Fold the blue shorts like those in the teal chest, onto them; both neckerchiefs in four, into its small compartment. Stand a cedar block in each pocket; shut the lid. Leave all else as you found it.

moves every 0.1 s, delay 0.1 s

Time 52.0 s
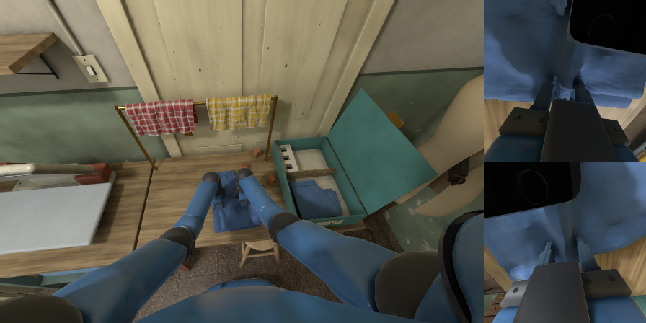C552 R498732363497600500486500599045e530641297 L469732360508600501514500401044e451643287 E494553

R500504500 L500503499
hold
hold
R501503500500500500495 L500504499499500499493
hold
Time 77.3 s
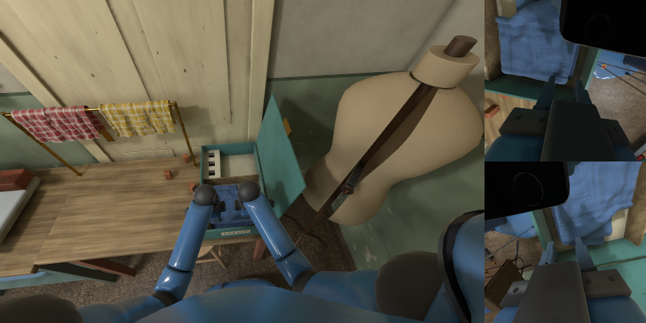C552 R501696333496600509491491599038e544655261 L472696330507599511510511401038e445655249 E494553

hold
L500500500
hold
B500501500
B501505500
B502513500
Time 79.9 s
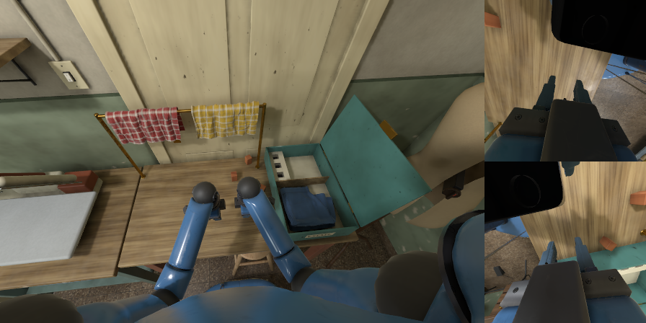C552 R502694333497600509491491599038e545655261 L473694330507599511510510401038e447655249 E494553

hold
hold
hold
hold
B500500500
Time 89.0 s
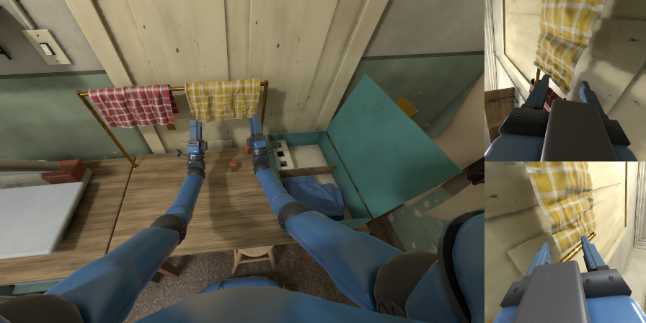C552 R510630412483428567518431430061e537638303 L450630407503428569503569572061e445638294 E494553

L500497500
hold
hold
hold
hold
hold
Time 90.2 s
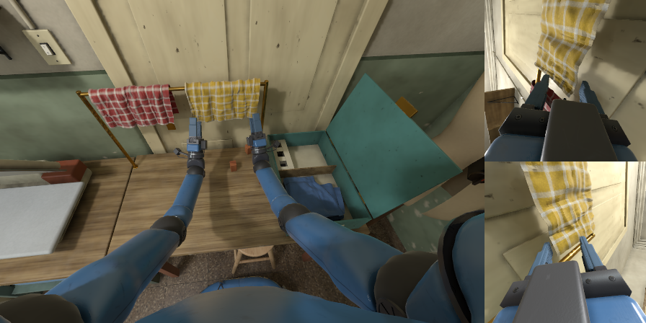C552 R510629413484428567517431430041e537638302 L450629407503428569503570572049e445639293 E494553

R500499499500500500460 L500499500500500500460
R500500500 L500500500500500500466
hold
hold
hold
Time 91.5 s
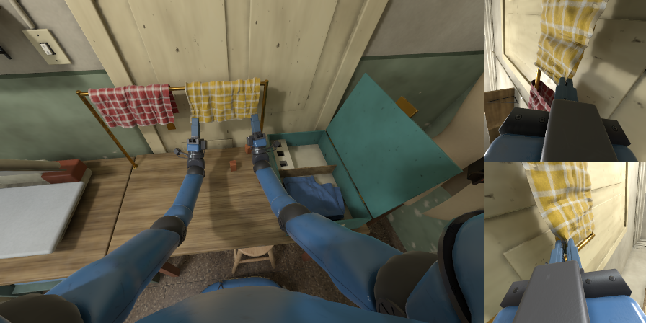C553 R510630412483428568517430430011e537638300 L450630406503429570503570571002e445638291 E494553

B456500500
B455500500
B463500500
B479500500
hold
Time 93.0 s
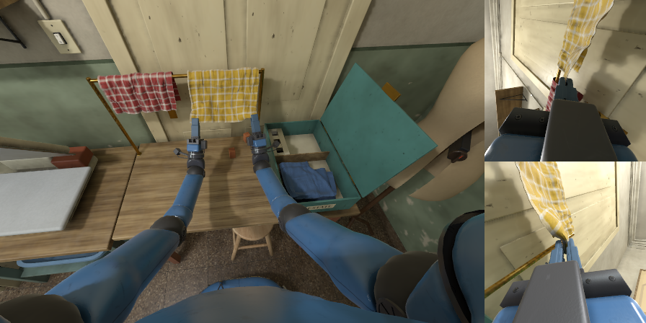C552 R510630412483428567517431430011e537638301 L450630406503428570503570572002e445638292 E494553

hold
hold
hold
hold
R500501500497500499500 L500501499497500500500
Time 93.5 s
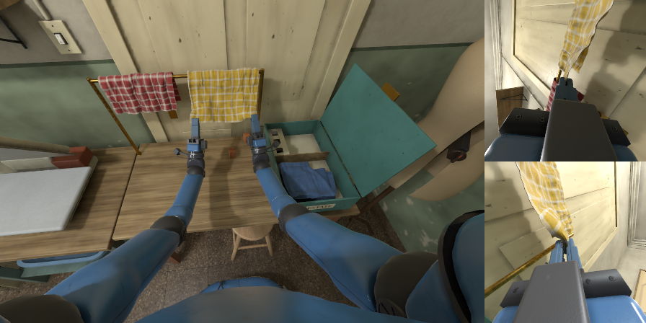C552 R510629413484428567517431430011e537638302 L450629407503428570503570572002e445639293 E494553

R500501497493500498500 L500501496493500500500
R501500492489500497500 L501500492489500500500
R501500490487500497500 L501499490486500501500
R501500490486500497500 L501500489485500501500
R501501491485499496500 L500501490485500501500
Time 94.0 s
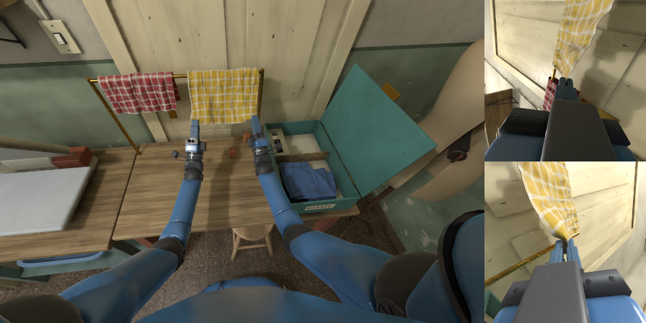C552 R510630410480444581513417446011e541648286 L450630404504445583502583555002e444648276 E494553

R501501491485499496500 L501501491485500501500
R501501491485500496500 L501501491485500500500
R500500489485500496500 L501501490485500500500
R501500488485500496500 L501500489485500501500
R502500488485500497500 L501499488484501501500
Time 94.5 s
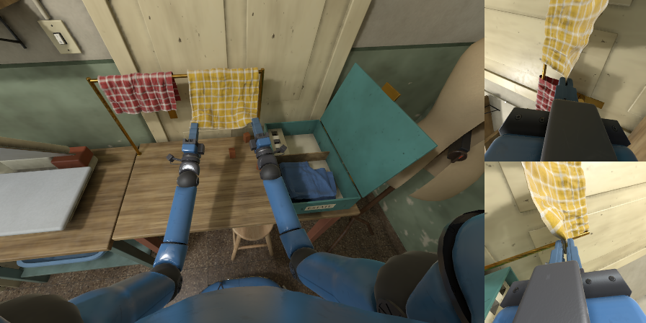C552 R511630404476471593507404472011e545653272 L450630398504471596501596529002e444653262 E494553

R501500488485499497500 L501500488484501500500
R501501488485499496500 L501501488485500501500
R501500487485500496500 L502501488485500501500
R501500486485500496500 L502500486484500501500
R501500485485499496500 L502499485484500501500
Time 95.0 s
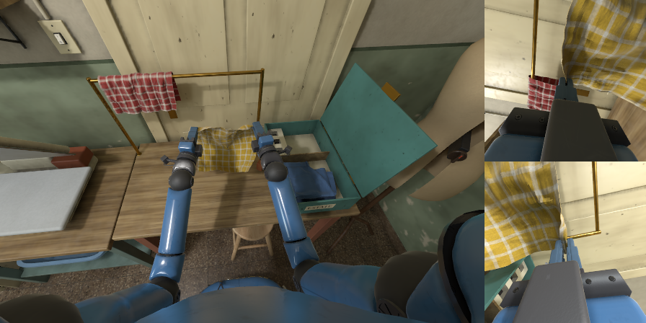C552 R512630396475500597500400500011e546654266 L451630390505500600500600500002e444654255 E494553

R502500484485499496500 L501500484485501501500
R502500483485500496500 L501501483485501500500
R502501483485500496500 L502501483484500501500
R502501483485499496500 L502500483484500501500
R502501481485499495500 L502501481484501501500
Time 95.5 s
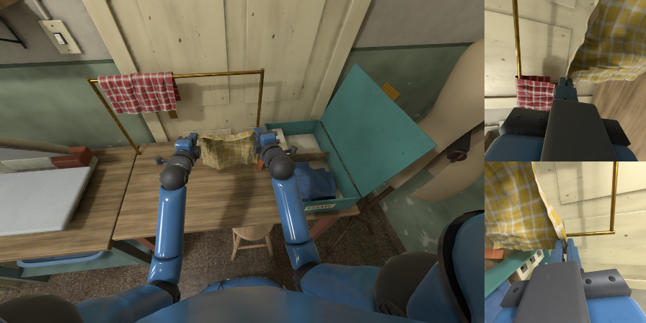C552 R513630387475529592493404528011e546654266 L452630381506529596498596471002e444654256 E494553

R502501480485499495500 L502502479484501501500
R501501477486499496500 L501501477485501501500
R500502474487498496500 L501501475486500501500
R499502472487498496500 L499503473486500501500
R497502472487498497500 L497503472487500501500
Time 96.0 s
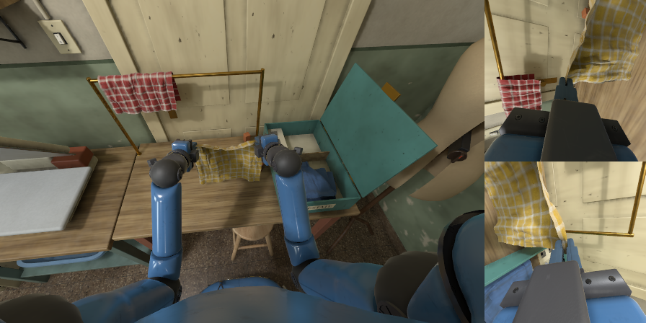C552 R513631374476554581484416551011e544653269 L453631368506554584496584446002e444653259 E494553

R495503473490497497500 L495503472490499500500
R492503474493495497500 L493503474492498500500
R489503475495495498500 L490503475494497500500
R487502477496495499500 L487503476496497500500
R488502481497496500500 L488502482498498500500
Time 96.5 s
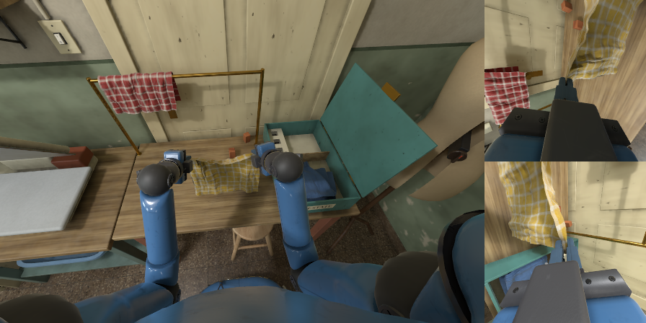C552 R508633359472565571476424560011e543654267 L448633353503565576498576435002e443654255 E494553

R491502487498497500500 L491501488498498501500
R495501494 L495500494
hold
hold
L500500500
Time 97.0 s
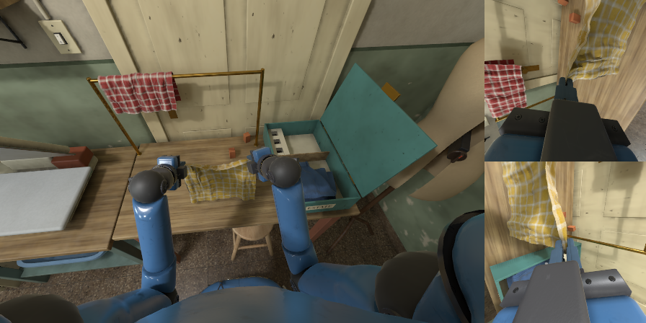C552 R506633356471566569474425561011e543654266 L445633350501566575499575434002e443655253 E494553

hold
hold
L500500500
hold
hold
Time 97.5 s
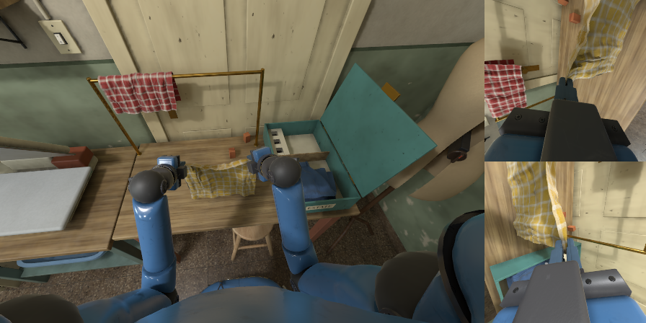C552 R506633356471566569474425561011e544654266 L445633350501566575499575434002e443655253 E494553

hold
hold
hold
hold
hold
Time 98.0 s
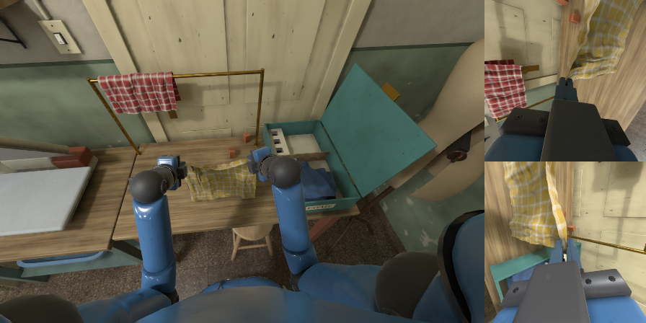C552 R506633356471566569474425561011e544654266 L445633350501566575499575434002e443655253 E494553

hold
hold
hold
hold
hold
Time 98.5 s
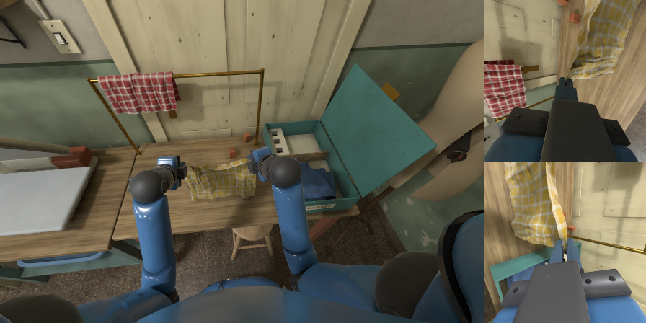C552 R506633356471566569474425561011e543654266 L445633350501566575499575434002e443655253 E494553

hold
hold
hold
hold
hold
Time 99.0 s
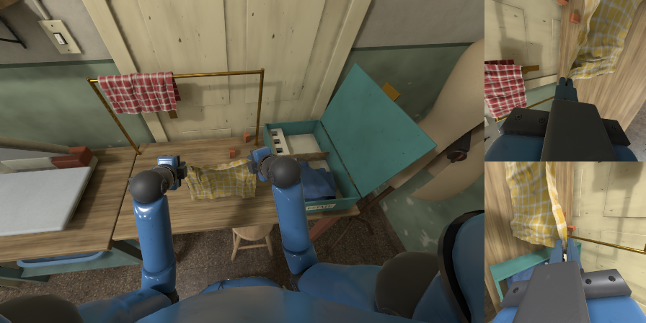C552 R506633356471566569474425561011e543654266 L445633350501566575499575434002e443655253 E494553

hold
hold
hold
hold
hold
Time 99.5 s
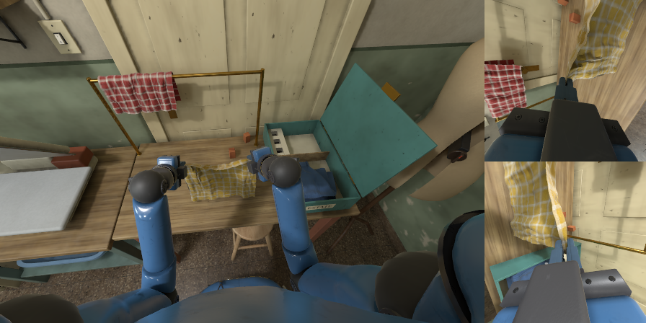C552 R506633356471566569474425561011e543654266 L445633350501566575499575434002e443655253 E494553

hold
hold
hold
R501504500499501499500 L498504500499500499500
R503508502498501499500 L496509502498500499500
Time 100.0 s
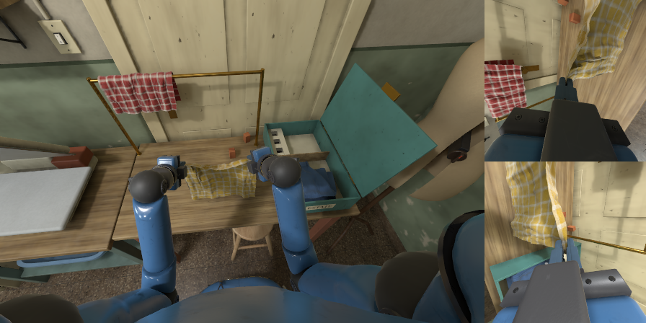C552 R506634356471567569474426562011e543654266 L445634350502566575499575434002e443655253 E494553

R503510505497501499500 L496511505496500500500
R501510508496501498500 L497511509495499500500
R499509513495501498500 L498509514495499500500
R499508518495501498500 L498507518494499500500
R498507519495501498500 L498507518494500500500
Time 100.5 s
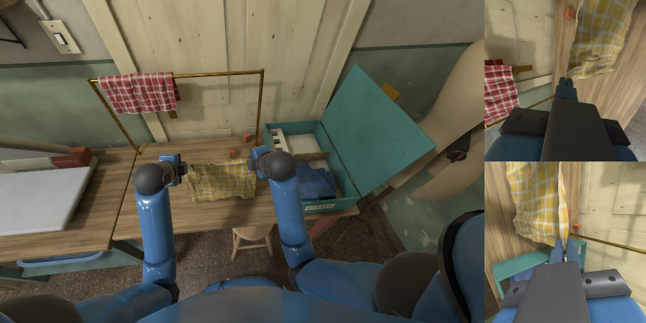C552 R506639362475573564473431568011e542653272 L443639356501573568500569427002e443653260 E494553

R498508518495501498500 L498508517494500500500
R499508516495501498500 L498509516495500500500
R499509515496501498500 L499509515495499500500
R499509515496501498500 L499509515495499500500
R499509515496501498500 L499509515495500500500
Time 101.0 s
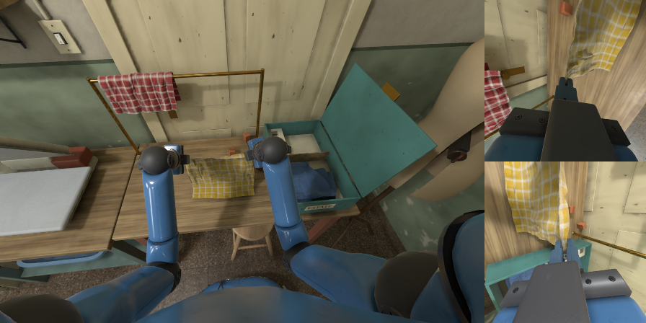C552 R506644371479579557472439574011e539650281 L443645365500580561500561420002e443651270 E494553

R498510515495501499500 L499510515496500500500
R498511515495501499500 L499510515496500500500
R498511515496502498500 L498511515496500500500
R499510515497502498500 L498510514496499500500
R498510514497501499500 L499511514496499500500
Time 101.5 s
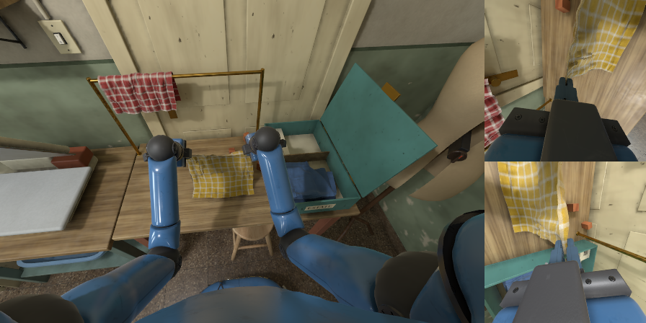C552 R505650380483584551473446580011e537646288 L442651374500584554501554416002e442648277 E494553

R499511514497502499500 L499511514497499500500
R499512514498502499500 L499512514497499500500
R499512513498502499500 L499512514497500500500
R499512514497502499500 L499512513497500500500
R499512514497502499500 L498512513497499500500
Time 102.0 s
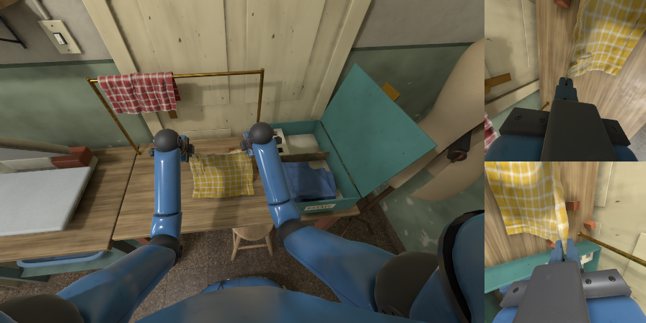C552 R504657388486588546474452584011e535643294 L441657382500588548502548412002e442645283 E494553

R499512513498502500500 L498513513497499500500
R499512513498502500500 L499512513498499500500
R499513513498501499500 L499512513498499500500
R499513513498501499500 L499512513
R499513512 L498513513499500500500
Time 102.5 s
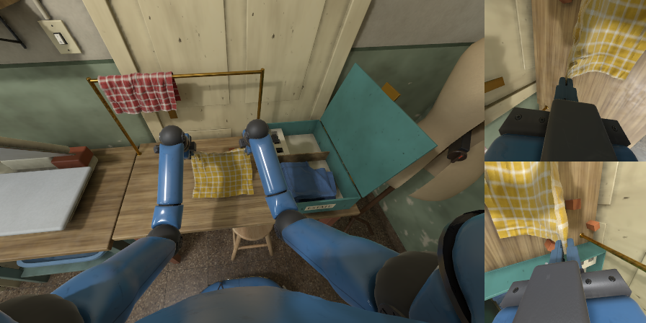C552 R503665395489590543476456587011e534640299 L440665389499590544503544410002e442642289 E494553

R498512512499501500500 L498513513499500500500
R498513512499501500500 L499513512498500500500
R499513513499501500500 L499514512
R499514512499501500500 L499514512499499500500
R499513511499501499500 L499513511499499500500
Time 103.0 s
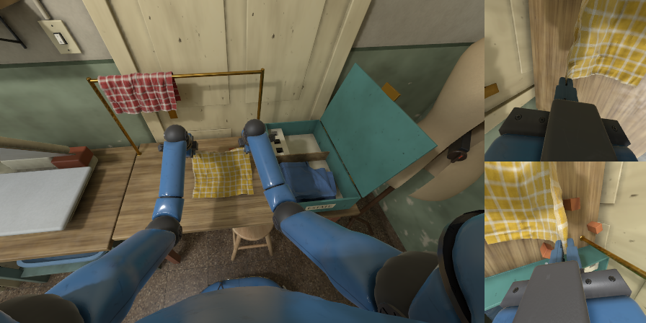C552 R503672402490591541478458588011e533636304 L440673396499591542504542409002e442638294 E494553

R499511509499501499500 L499510509499500500500
R499507506 L499508506499500500500
R500503503
L500500500
hold
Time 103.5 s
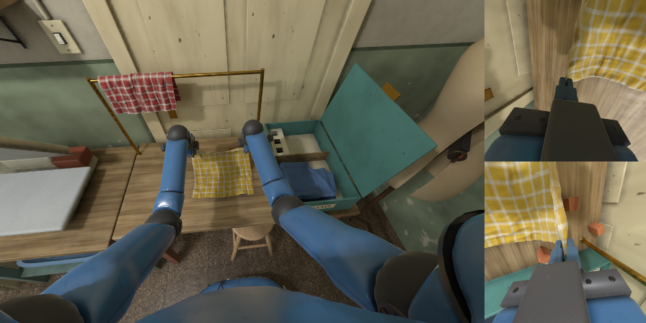C552 R502676406491591540478459589011e532634307 L439676399499591541504541409002e442636296 E494553

hold
hold
hold
R500500496501500501500 L501500497501500500500
R500500492502500501500 L501500492503500500500
R501501487504501501500 L502500487504500500500
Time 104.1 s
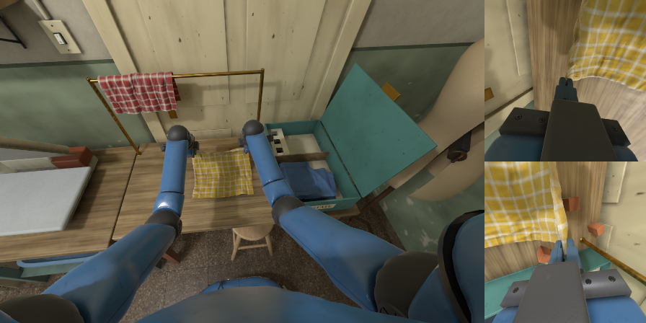C552 R503676404490591541479458588011e533636304 L440677398499591542504542409002e442638294 E494553

R502501484505501501500 L502500484505500501500
R502502483505501501500 L502501483506499501500
R502503484505500502500 L502503484506499500500
R502504484505500502500 L502504485506500500500
R502505484505501501500 L502504485505500500500
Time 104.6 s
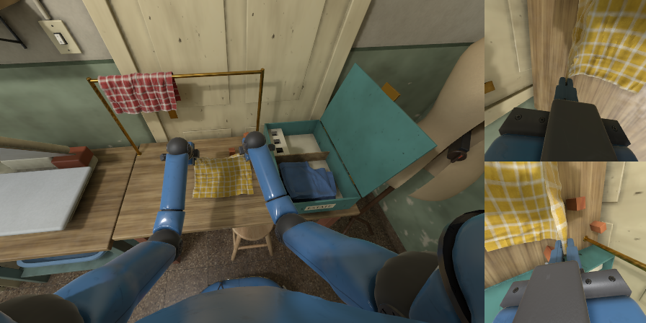C552 R503677396488586549481449584011e536644292 L440678390498586551504551414002e442646281 E494553

R501506484505501501500 L502505484505500500500
R501507485505500501500 L501506484505500500500
R501507484505500501500 L501508484504500501500
R501508484505501501500 L502508485504500501500
R502509486504501501500 L502509486505500500500
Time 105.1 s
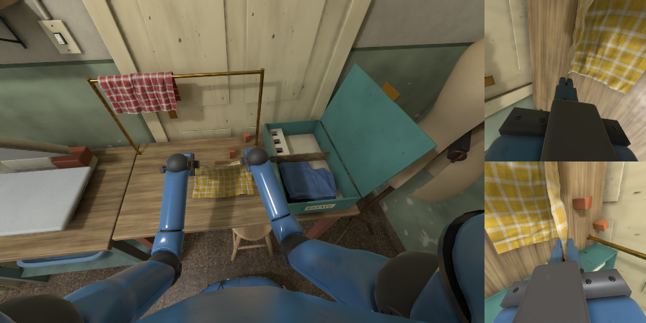C552 R504681387487581557483441579011e539650279 L441681381497581558504558419002e443651268 E494553

R502509486504500501500 L501510486505500500500
R501510486504500501500 L501510486504500500500
R501511486504501501500 L501510486504499500500
R501511487504501501500 L501511487504499500500
R501511488503500501500 L501512487503500500500
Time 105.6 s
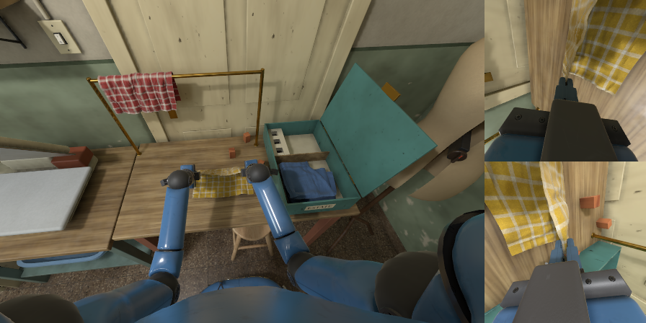C552 R505687380487576564485435574011e543654268 L442687374496576565504565424002e443654255 E494553

R502512488503500500500 L502512488503500500500
R502512487503501500500 L502512488503500500500
R501512487503501501500 L501512487503500501500
R501512488503500501500 L501512487503500501500
R501512487502500500500 L502512487503500500500
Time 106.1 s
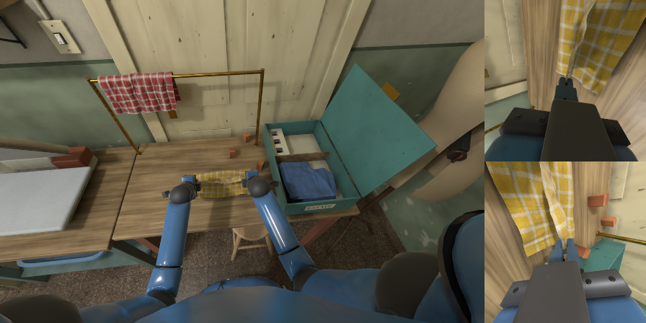C552 R505693373486572568486431571011e546655259 L443693367496572569504569428002e443655245 E494553

R501512487501501500500 L501512487
R501512487501501501500 L501512487501499500500
R501512487501501501500 L501512488
R501510490501501500500 L501510490501500500500
R501507493 L501506493
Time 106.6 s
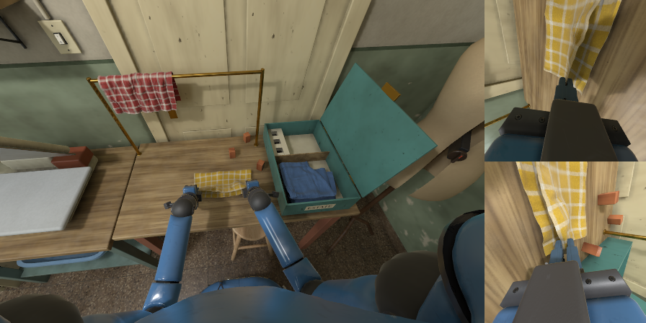C552 R506700366487570570488429569011e549655253 L443700360495570571505571430002e442655238 E494553

R500503496 L500503496
R500501499 L500501499
hold
hold
hold
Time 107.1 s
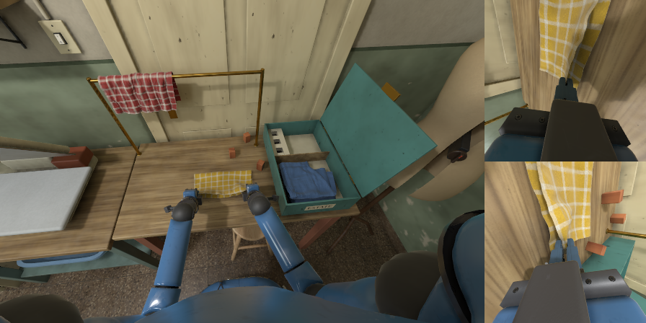C552 R506701364487570570488429569011e549655252 L444701358495570571504572430002e442655237 E494553

R501503499501500500500 L500502499
R502505498 L500505498
R501504498
hold
L500501500
